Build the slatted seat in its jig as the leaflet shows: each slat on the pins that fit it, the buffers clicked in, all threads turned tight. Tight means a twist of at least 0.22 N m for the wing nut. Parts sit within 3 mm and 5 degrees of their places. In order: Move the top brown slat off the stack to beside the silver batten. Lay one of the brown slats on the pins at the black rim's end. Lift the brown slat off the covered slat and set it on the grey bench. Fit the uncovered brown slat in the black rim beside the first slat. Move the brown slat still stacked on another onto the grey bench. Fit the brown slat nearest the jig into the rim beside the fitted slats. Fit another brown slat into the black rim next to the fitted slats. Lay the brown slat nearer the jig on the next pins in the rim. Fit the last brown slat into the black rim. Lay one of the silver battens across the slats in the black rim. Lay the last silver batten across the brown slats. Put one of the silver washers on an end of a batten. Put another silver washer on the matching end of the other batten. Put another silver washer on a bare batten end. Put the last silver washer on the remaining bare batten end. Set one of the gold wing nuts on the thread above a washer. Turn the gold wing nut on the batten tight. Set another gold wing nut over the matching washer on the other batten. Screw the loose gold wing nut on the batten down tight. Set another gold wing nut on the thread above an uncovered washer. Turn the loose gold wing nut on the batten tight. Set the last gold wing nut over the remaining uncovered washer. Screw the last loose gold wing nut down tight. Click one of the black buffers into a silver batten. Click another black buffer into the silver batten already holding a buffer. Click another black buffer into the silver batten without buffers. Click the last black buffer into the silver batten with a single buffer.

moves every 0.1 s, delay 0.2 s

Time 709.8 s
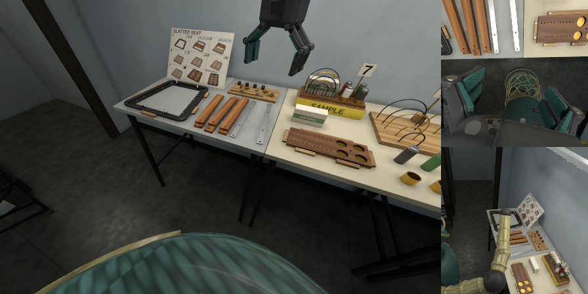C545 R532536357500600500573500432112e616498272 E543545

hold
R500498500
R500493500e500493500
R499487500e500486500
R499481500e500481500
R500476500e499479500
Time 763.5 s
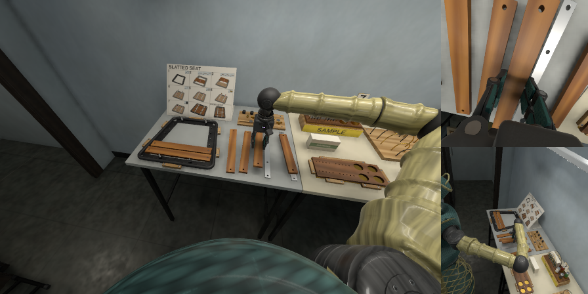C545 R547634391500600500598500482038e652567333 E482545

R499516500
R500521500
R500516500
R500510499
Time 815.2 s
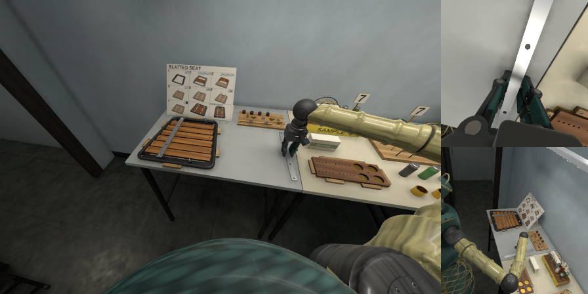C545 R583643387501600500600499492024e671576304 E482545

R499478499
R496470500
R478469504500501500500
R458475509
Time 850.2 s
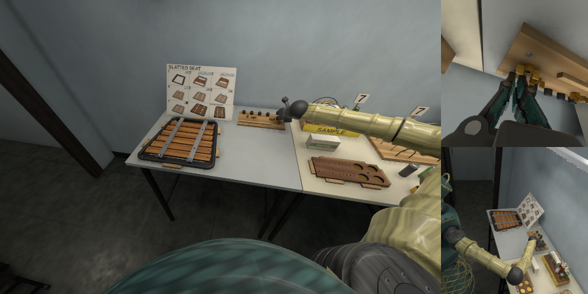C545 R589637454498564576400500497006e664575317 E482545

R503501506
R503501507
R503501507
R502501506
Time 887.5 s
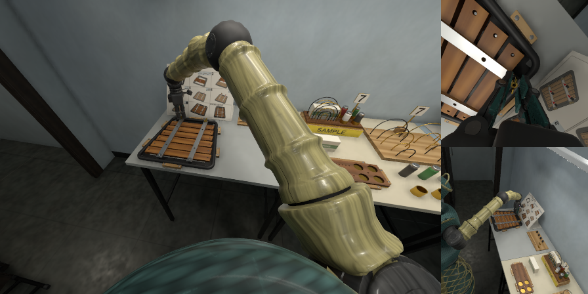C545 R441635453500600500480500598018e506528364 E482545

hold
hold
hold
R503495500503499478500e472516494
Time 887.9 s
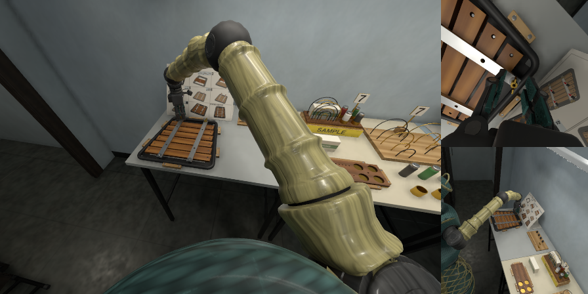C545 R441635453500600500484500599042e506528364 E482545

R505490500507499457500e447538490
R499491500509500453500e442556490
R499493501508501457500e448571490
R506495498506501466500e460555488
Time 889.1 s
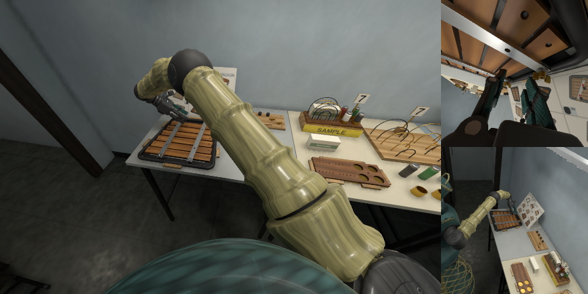C545 R446631442570570513483499599042e482540356 E482545

R485502520
R498500524
R511500521
R520500514
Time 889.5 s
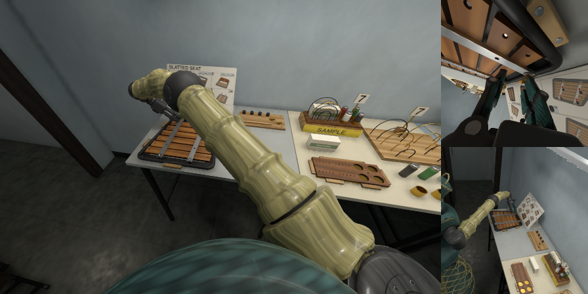C545 R439632446570571512483500599041e477553355 E482545

R525501503
R523501491
R516501481
R503499477e506473496
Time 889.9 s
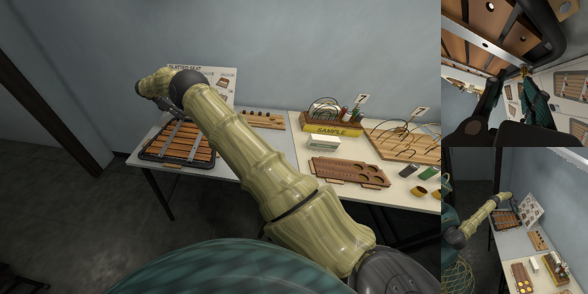C545 R446632450570571512483500599040e480553357 E482545

R490499478
R481500487
R476501498
R477502509
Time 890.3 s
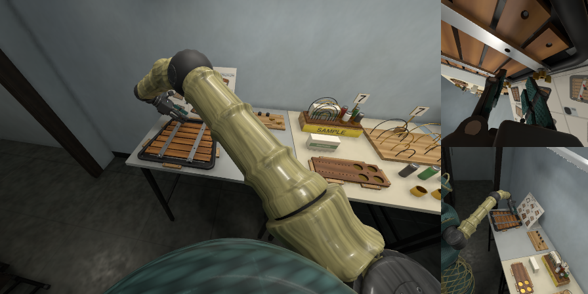C545 R446631442570570513483499599042e482541356 E482545

R486502520
R499501524
R511500522
R520500514
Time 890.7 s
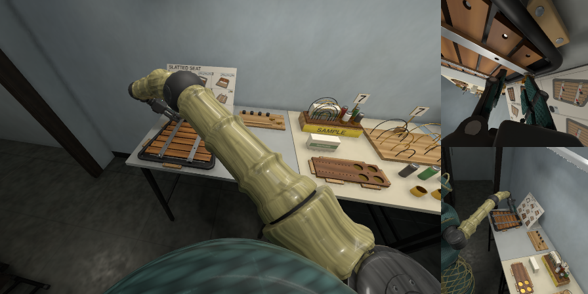C545 R439632447570570512483500599041e477553355 E482545

R525501503
R523501491
R515500481
R502499476e506473496
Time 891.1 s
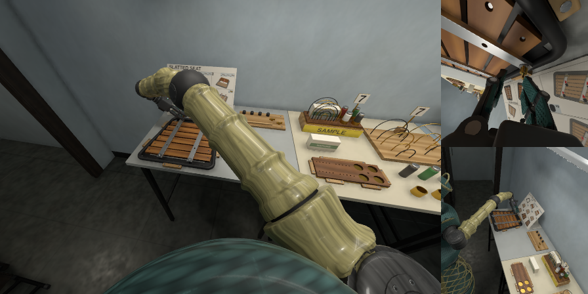C545 R447632450570571512483500599040e480553358 E482545

R490500477
R481501486
R476501499
R477502510
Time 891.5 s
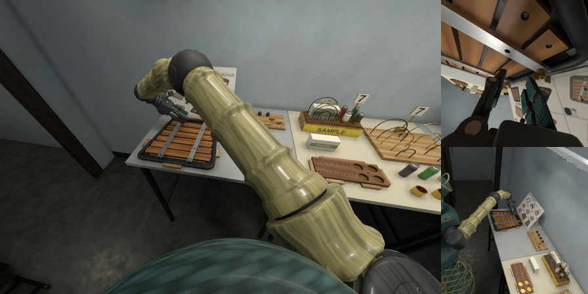C545 R446632442570570513483499599042e482541356 E482545

R486502520
R499500524
R511500521
R519500514
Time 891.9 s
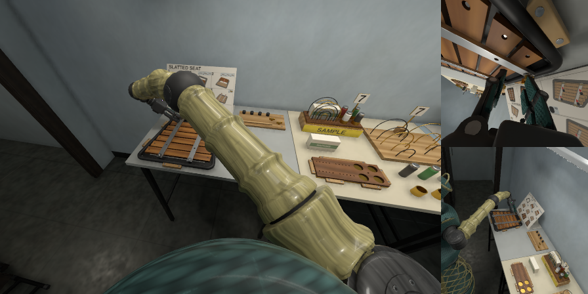C545 R439632447570571512483500599041e477553355 E482545

R524501503
R523501491
R516500480
R502499476
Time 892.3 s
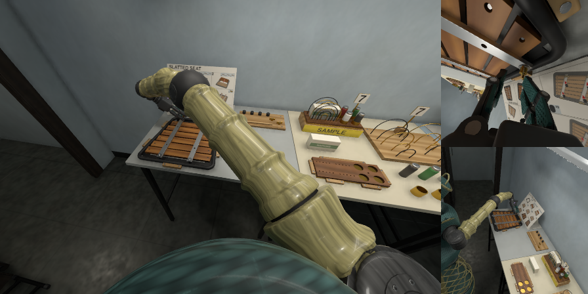C545 R447632450570571512483500599040e480553358 E482545

R489499478
R480501487e492505496
R476501499
R478502510
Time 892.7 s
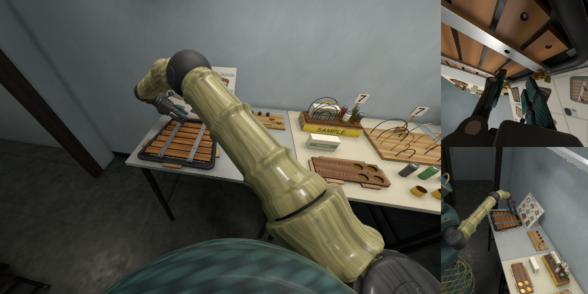C545 R446632442570570513483499599042e481541355 E482545

R485502519
R498500523
R511500522
R520500515
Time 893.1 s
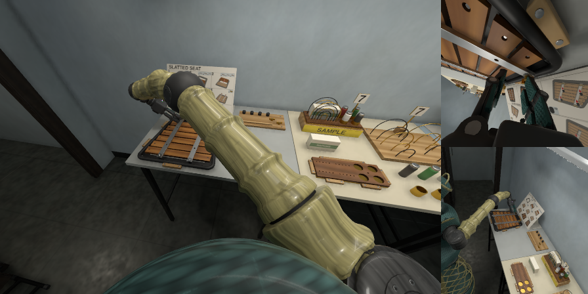C545 R439632445570570512483500599041e477553355 E482545

R525501503
R517501498
R498500504
R485502508499501507500
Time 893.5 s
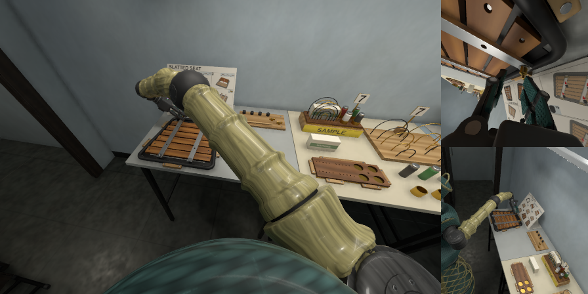C545 R446632451570571512483500599041e480553358 E482545

R489505506496500523500
R499502502494500536500e552443517
R501501499493500544500e561435514
R495507498492500548460e563446512
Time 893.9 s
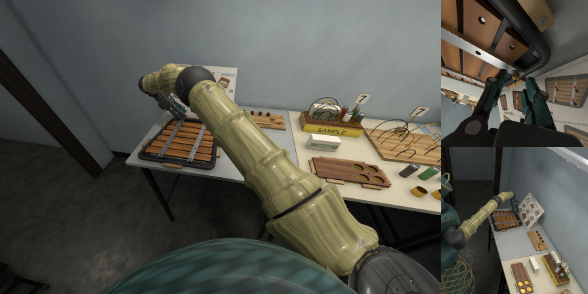C545 R443634453553584509483500599042e485551360 E482545

R494504499494501535460e546467508
R499500501498501516460
hold
hold
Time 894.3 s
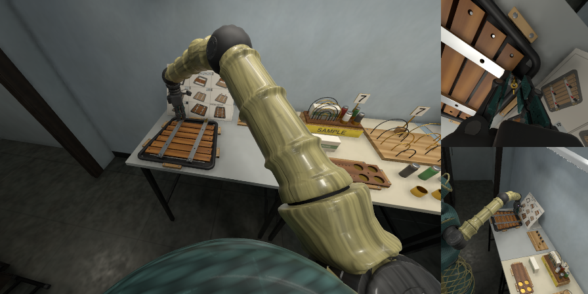C545 R441636452502600500483500599013e506530364 E482545

hold
hold
hold
R500498500500523500500
R500499500500547500500
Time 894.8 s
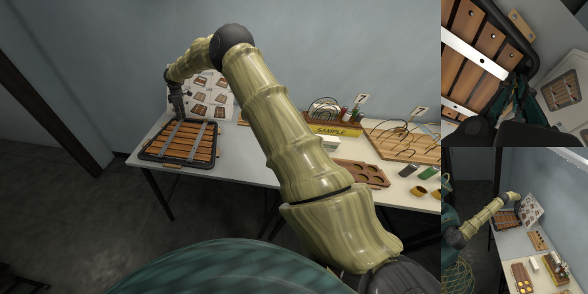C545 R442637452500600500483500599008e508530365 E482545

R500498500500555500500
R500498500500555500500
R500498500501555500500
R500498500501555500500
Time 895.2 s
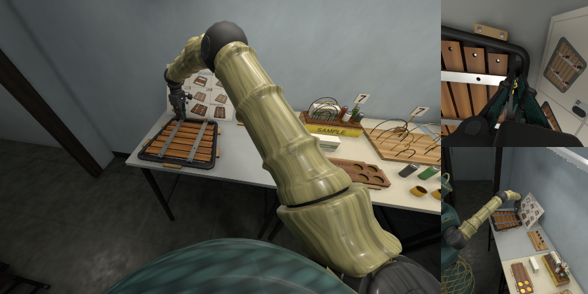C545 R442637452500600500547500588008e503528362 E482545

R500498500500556500500
R500498500500553500500
R500498500500539500500
R500498500500525499500
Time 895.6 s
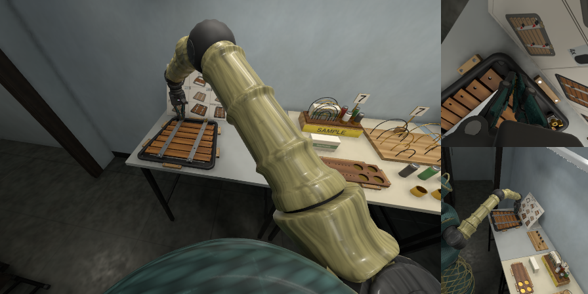C545 R442637452500600500597500525008e496527358 E482545

R500498500501515499500
R500498500501509500500
R500498500500507500500
R500498500500506500500
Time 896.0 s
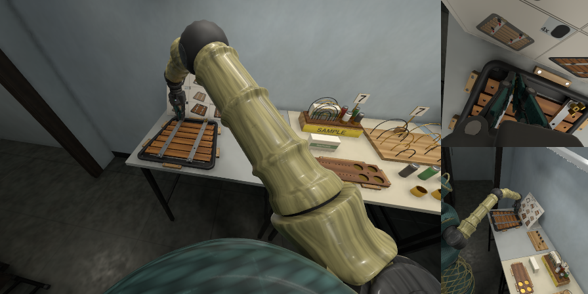C545 R442637452500600500600500492008e492527356 E482545

R500498500500506500500
R500498500500507500500
R500498500500507500500
R500498500500507500500
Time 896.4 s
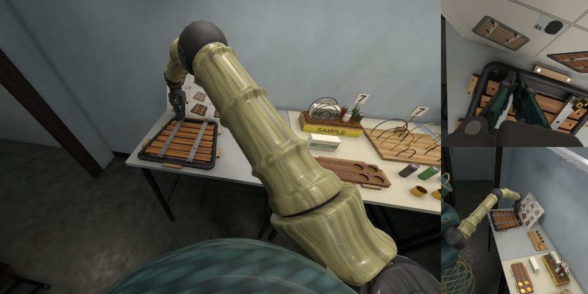C545 R442637452500600500599500484008e491527356 E482545

R500498500501507500500
R500499500500499500500
R500499500500496500500
hold
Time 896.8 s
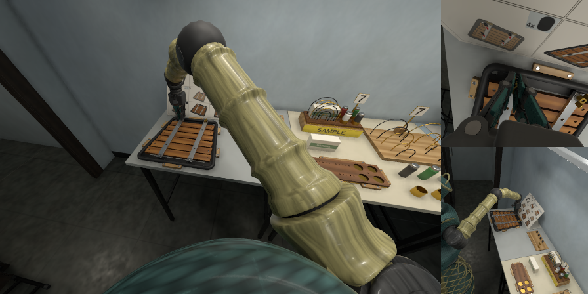C545 R442637452500600500597500477008e490527355 E482545

hold
hold
R500499500500500500514
hold
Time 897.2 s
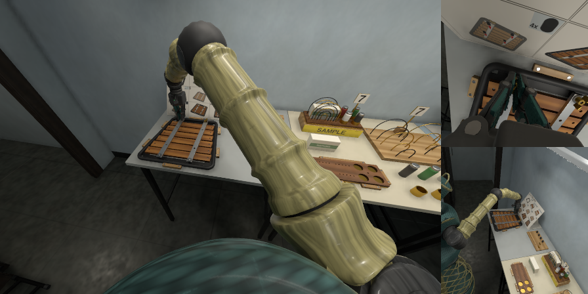C545 R442637452500600500598500481007e490527355 E482545

hold
hold
R500499499
R500495499
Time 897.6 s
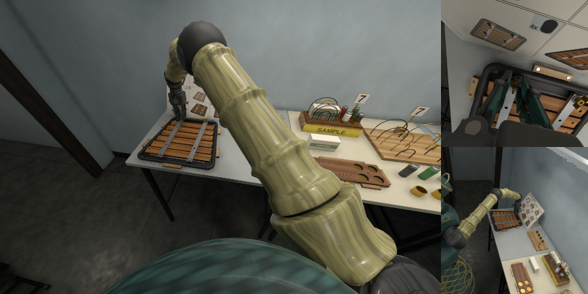C545 R442636453500600500598500481022e490527355 E482545

R504488499500499500500
R516482497500496500500
R531481495500491500500
R547488493500484500500
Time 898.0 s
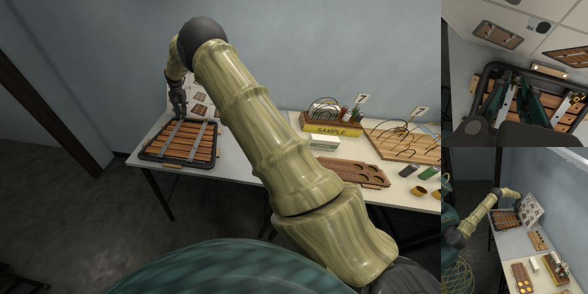C545 R443633452500600500598500482022e491525355 E482545

R559496492500479500500
R565500491500477500500
R565499491500476500500
R564499490499476500500
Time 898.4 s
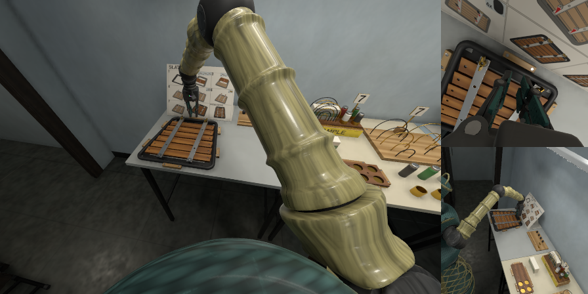C545 R465629449500600501600500507022e504512354 E482545

R565499490499476499500
R566500491500476499500
R565499492500477500500
R565499495500477500500
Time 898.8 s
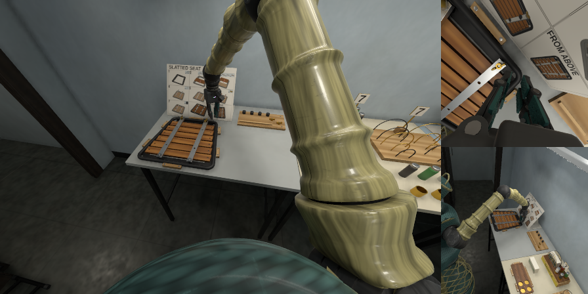C545 R494629445500600500590500543022e526501355 E482545

R565500499500476499500
R565500502500476499500
R565500505499477499500
R565500508499477499500
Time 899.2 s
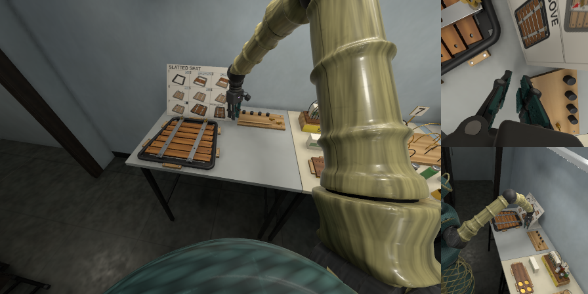C545 R522629444500600501569499572022e551497354 E482545

R564500511500476500500
R564500512500476500500
R562501512500478500500
R556505511500482499500e544519498
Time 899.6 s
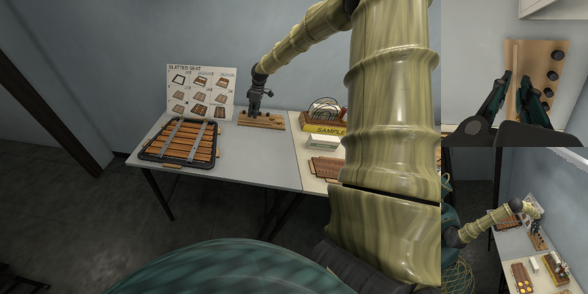C545 R551629448500600500539500592022e576500354 E482545

R548508509501488499500e535518499
R536510506501494499500e521514501
R523508504e511509501
R510504501e504505502
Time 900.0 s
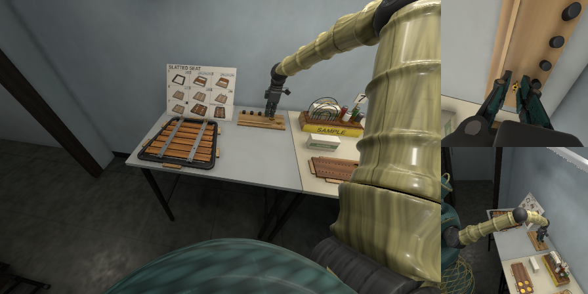C545 R574632452500600500517500599022e595508353 E482545

R502500500500500500500e500501501
hold
hold
hold
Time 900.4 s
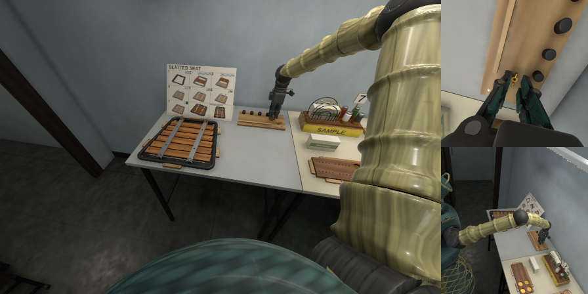C545 R579633453500600500516500599022e599511354 E482545

hold
R499499499
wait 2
R499507500
R499515500
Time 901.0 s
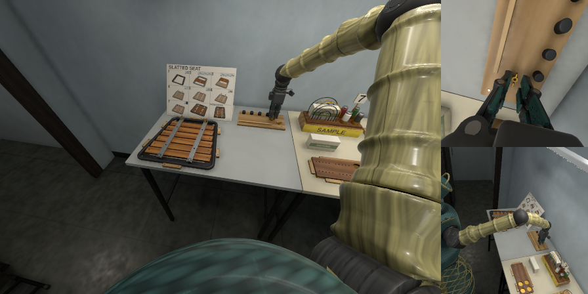C545 R579633453500600500516500599022e599511353 E482545

R499515500
R499509500
R499504499
hold
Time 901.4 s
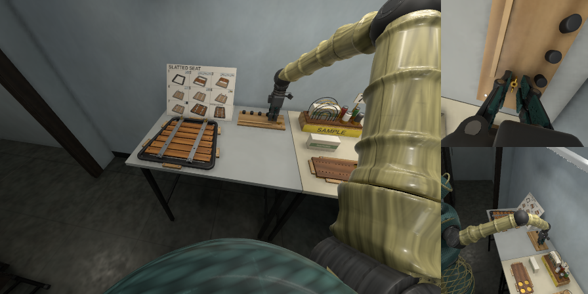C545 R579639453500600500516500599022e598513355 E482545

hold
R500499500500501500478
hold
hold
hold
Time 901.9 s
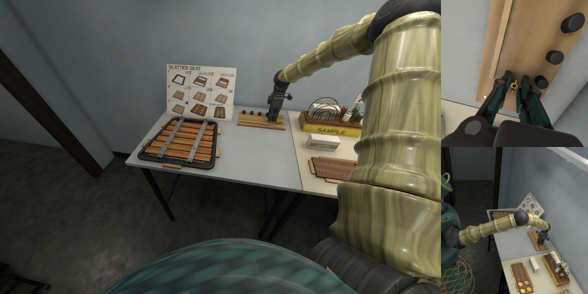C545 R579640453500600500516500599020e598513356 E482545

hold
hold
R500494499
R500488499
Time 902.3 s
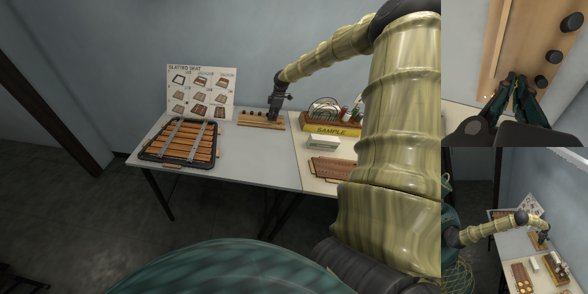C545 R579639453500600500517500599008e598513356 E482545

R499479500
R496471498500499500500
R482470488500495500500
R466475475500491499500
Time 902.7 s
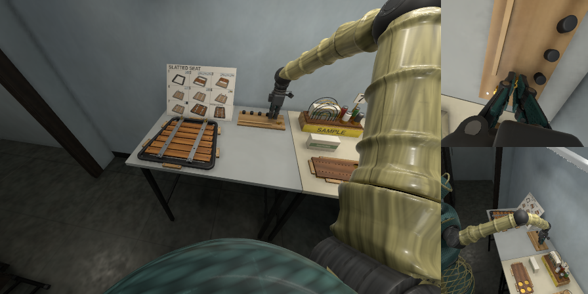C545 R579636453500600500517500599008e598511354 E482545

R454485467500488499500
R448494463499485500500
R447500462499484500500e489484491
R447500462499484501500
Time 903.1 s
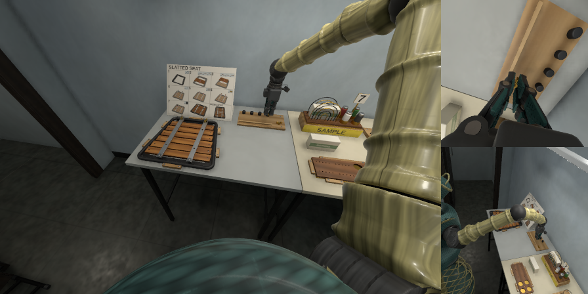C545 R569625446501600501507499600008e595500348 E482545

R447500462499484501500
R446499461500484501500
R446499461500484500500
R446500462499484500500
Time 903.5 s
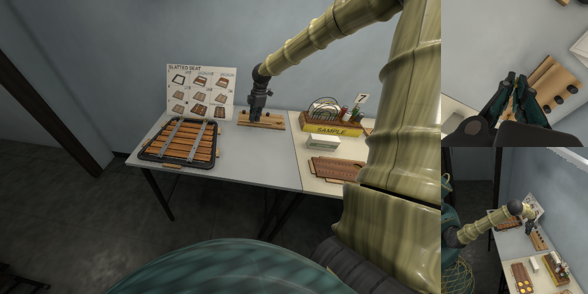C545 R543625427501600501480500598008e588493344 E482545

R447500462499484500500
R447500462500484501500
R447499462500484501500
R446499462499484501500e477495501
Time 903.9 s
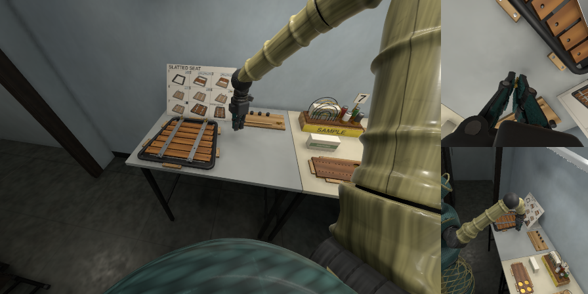C545 R520625411501600501457500590008e577486342 E482545

R446500463499484501500e475497502
R447500463499484501500e472497500
R447500462500484500500e469497500
R448501462500485500500e467498500
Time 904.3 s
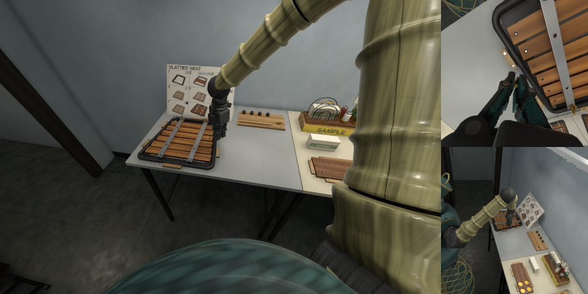C545 R497625394501600501436500577008e565483341 E482545

R452506466499488501500e466501501
R458511471499491501500e467504502
R469512478e472504503
R479511485e478503502
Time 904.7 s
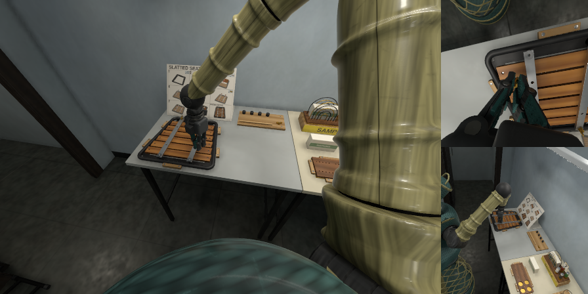C545 R475626378501600501421500561008e549482341 E482545

R489506493500500501500
R496502498
hold
hold
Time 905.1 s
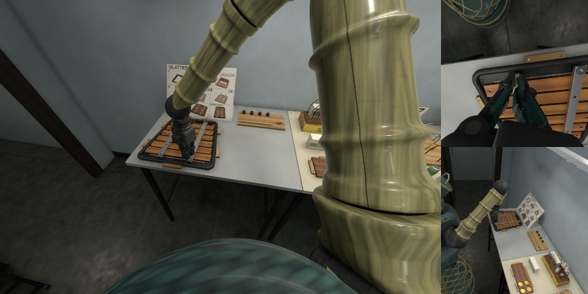C545 R465631371501600501419500558008e539483341 E482545

hold
hold
R501500501
hold
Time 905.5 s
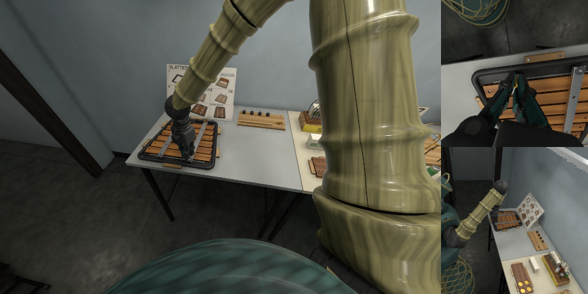C545 R464631371500600501419500558008e539483341 E482545

hold
hold
R500505500
R500510500
R500511500
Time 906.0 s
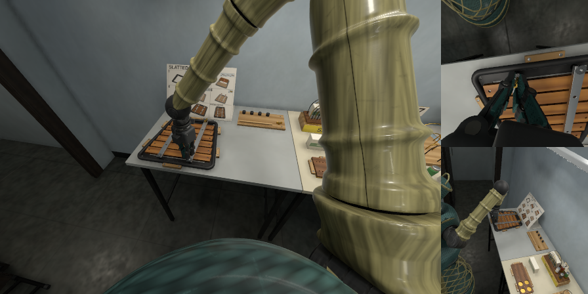C545 R465631371500600501419500558008e539483342 E482545

R500509500
R500506499
R500504500
hold
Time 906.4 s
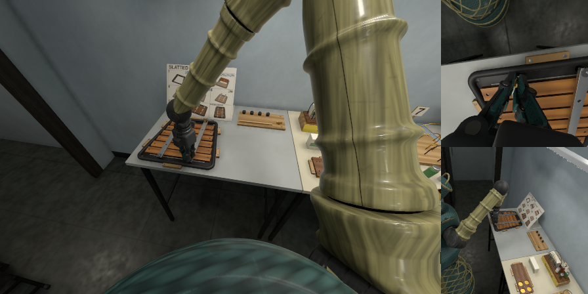C545 R465635371500600501419500558008e537485343 E482545

hold
R500501500500521500500
R500501500500543500500
R499501500500552500500
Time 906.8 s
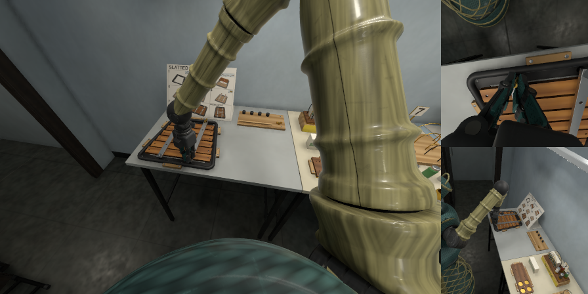C545 R465636371500600501419500558008e536485344 E482545

R499501500500549500534
R500501500500530500500
R500501500500511500500
hold
